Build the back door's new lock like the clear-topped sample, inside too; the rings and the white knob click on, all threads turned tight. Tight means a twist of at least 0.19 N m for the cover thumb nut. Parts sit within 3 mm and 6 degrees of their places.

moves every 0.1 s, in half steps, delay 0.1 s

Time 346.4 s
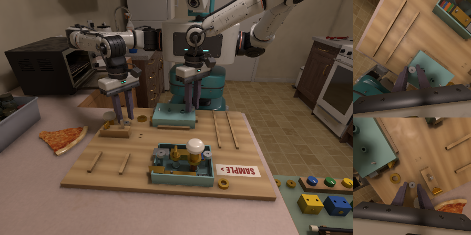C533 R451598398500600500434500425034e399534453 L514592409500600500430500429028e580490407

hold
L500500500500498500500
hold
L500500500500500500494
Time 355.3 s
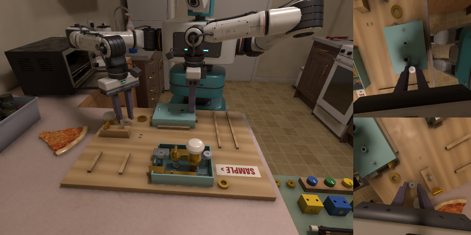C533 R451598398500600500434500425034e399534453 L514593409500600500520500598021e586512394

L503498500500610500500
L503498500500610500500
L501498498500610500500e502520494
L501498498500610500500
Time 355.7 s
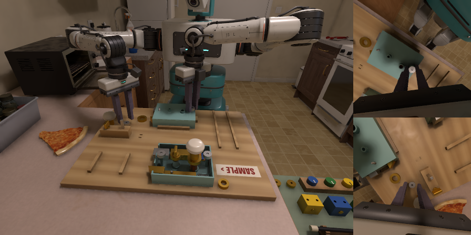C533 R451599398500600500434500425034e399534453 L514593409500600500586500552021e586517392

L501498498500610500500
L501498498499610502500e501516496
L501498498499610502500
L501498498500610500500
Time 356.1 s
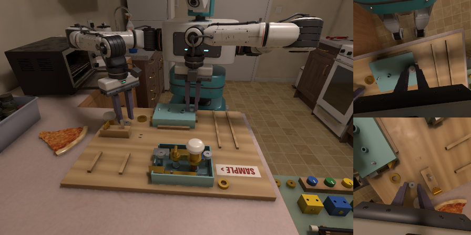C533 R451598398500600500434500425034e399534453 L514593409500600500596500472021e587522390

L501498498500610500500e500514497
L501498498500610500500
L500498500500604500510
L500498500500570500506
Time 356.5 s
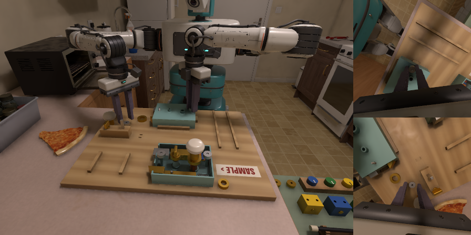C533 R451599398500600500434500425034e399534453 L514593409500600500545500410021e587526389

L500498500500534500500
L500498500500512500500
hold
hold
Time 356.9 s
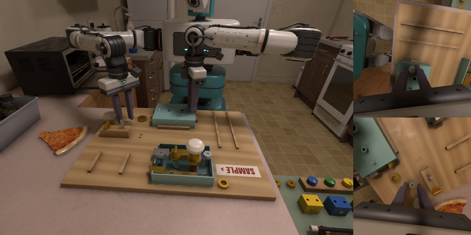C533 R451598398500600500434500425034e399534453 L514592409500600500521500402027e586528389

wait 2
L500500500500454500500e503486503
L500500500500408500500
L500500500500392500500
L500500500500392500500e502480504
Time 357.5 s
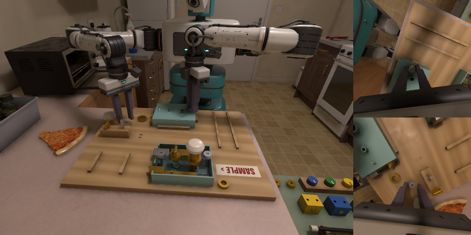C533 R451599398500600500434500425034e399534453 L514592409500600500552500415027e587526390

L500500500500390500500
L500500500500390500500
L500500500500390500500e501478506
L500500500500390500500
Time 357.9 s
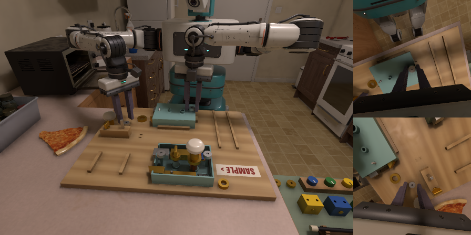C533 R451598398500600500434500425034e399534453 L514592409500600500598500480027e587522390

L499500502500390500500
L500500500500390500500e498476509
L500500500500390500500
L500500500500390500500
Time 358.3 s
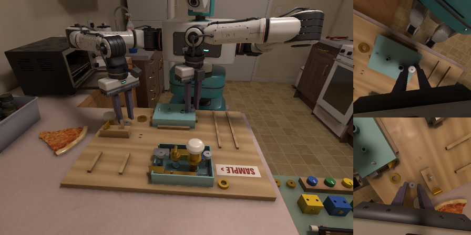C533 R451599398500600500434500425034e399534453 L514592409500600500581500559027e587517392

L500500500500390500500e498474509
L500500500500390500500
L500500500500390500500
L500500500500390500500e497472513
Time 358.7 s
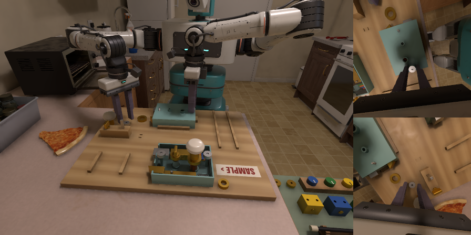C533 R451598398500600500434500425034e399534453 L514592409500600500511500599027e586512394

L500498500500390500500
L500498500500390500500e496470515
L500500500502390501500
L500500500502390501500e496470517
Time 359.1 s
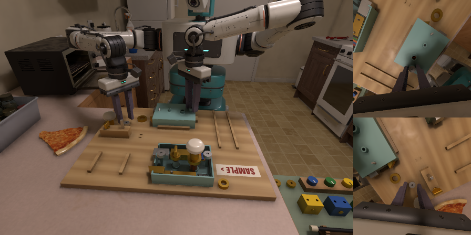C533 R451598398500600500434500425034e399534453 L514592409500600500434501575027e585506397

L500500500500390500500
L500500500500392500500
L500500500500392500500e489466522
L500500500500390500500
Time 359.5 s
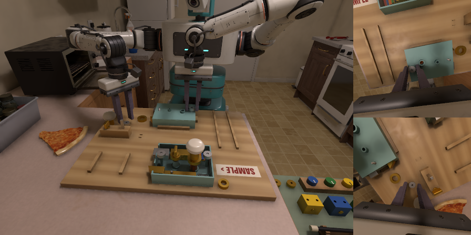C533 R451598398500600500434500425034e399534453 L514592409500600500401500513027e584499400

L500500500500390500500e488464527
L500500500502396501490
L500500500500430500500
L500500500500466500500
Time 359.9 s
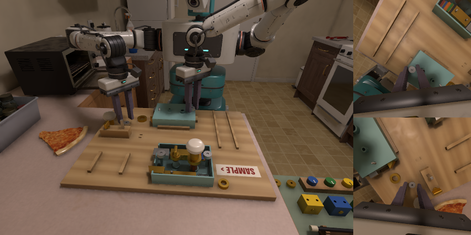C533 R451598398500600500434500425034e399534453 L514593409500600500423500436027e581492406

L500500500500488500500
hold
hold
L500500500500500500494
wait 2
L500500500500546500500e506510489
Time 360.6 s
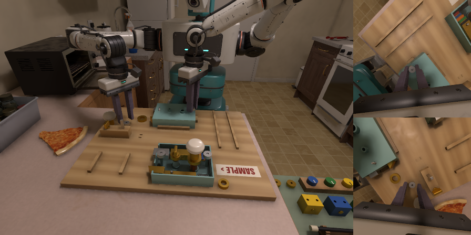C533 R451598398500600500434500425034e399534453 L514593409500600500441500419022e581491407

L500500500500592500500
L500500500500610500500
L500500500500610500500e515534476
L502498501500610500500
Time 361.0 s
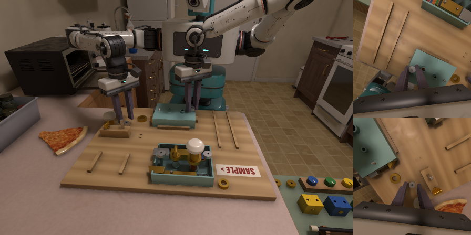C533 R451598398500600500434500425034e399534453 L514593409500600500408500461022e583496403

L502498501500610500500
L502498501500610500500e508530481
L502498501501610498500
L502498501501610498500e506528484
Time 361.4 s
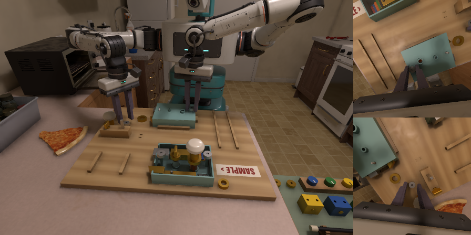C533 R451598398500600500434500425034e399534453 L514593409500600500409500542022e585503398

L502498501500610500500
L502498501500610500500e505526488
L503498500500610500500
L500498500500610500500e503524490
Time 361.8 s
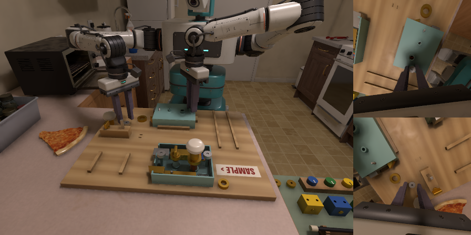C533 R451599398500600500434500425034e399534453 L514593409500600500460500592022e586509395

L500498500500610500500
L500498500500610500500
L500498500500610500500e501522493
L500498500500610500500
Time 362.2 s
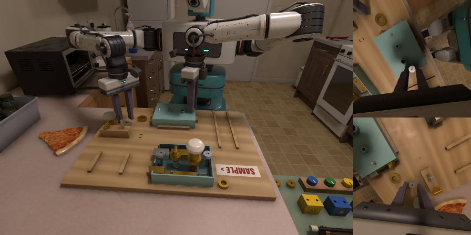C533 R451598398500600500434500425034e399534453 L514593409500600500549500587021e587515392

L500498500500610500500
L500498500500610500500e499516494
L500498500500610500500
L500498500500610500500
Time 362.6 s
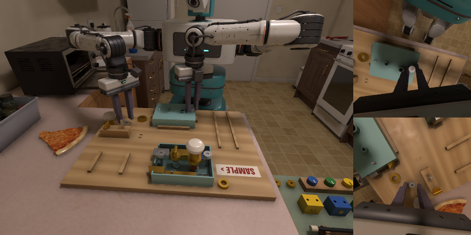C533 R451598398500600500434500425034e399534453 L514593409500600500595500532021e587520391

L502498501500610500500e498518496
L502498501500610500500
L502498501500612500500
L502498501500612500500e500514497
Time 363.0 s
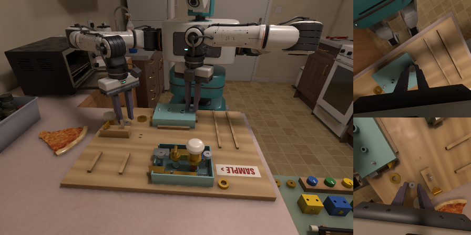C533 R451599398500600500434500425034e399534453 L514593409500600500588500452021e587524390

L502498501500604500510
L502498501500570500506
L503498500500534500500
L503498500500512500500
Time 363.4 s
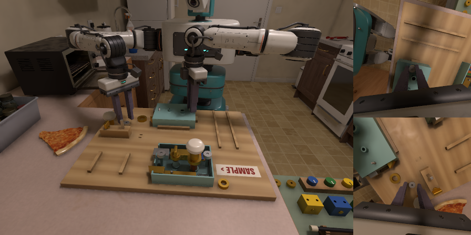C533 R451599398500600500434500425034e399534453 L514593409500600500526500403021e586528389

hold
L499500502500500500500
hold
hold
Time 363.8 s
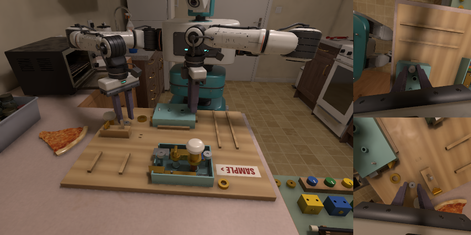C533 R451598398500600500434500425034e399534453 L514592409500600500520500402031e586528389

hold
hold
L500500500500454500500
L500500500500408500500e502480504
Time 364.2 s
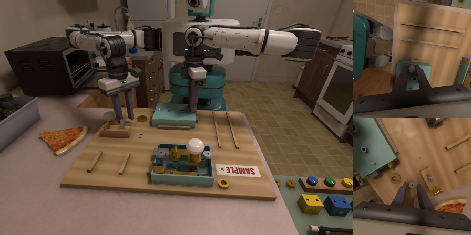C533 R451598398500600500434500425034e399534453 L514592409500600500524500403027e586528389

L501500498500392500500
L500500500500390500500
L500500500500390500500e499482504
L500500500500390500500
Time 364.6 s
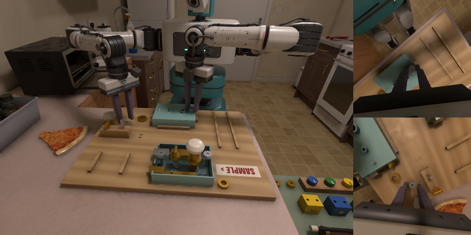C533 R451598398500600500434500425034e399534453 L514592409500600500587500451027e587524390

L500498500500390500500e501478506
L500500500500390500500
L500500500500390500500e499476507
L500500500500390500500
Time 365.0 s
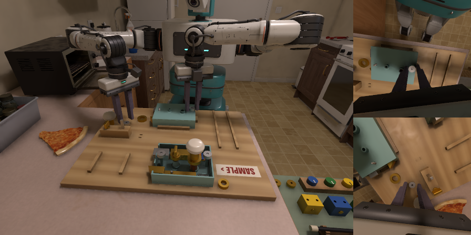C533 R451598398500600500434500425034e399534453 L514592409500600500595500531027e587520391

L500500500500390500500
L502500501500390500500e498476509
L500500500500390500500
L500500500500390500500e497474510
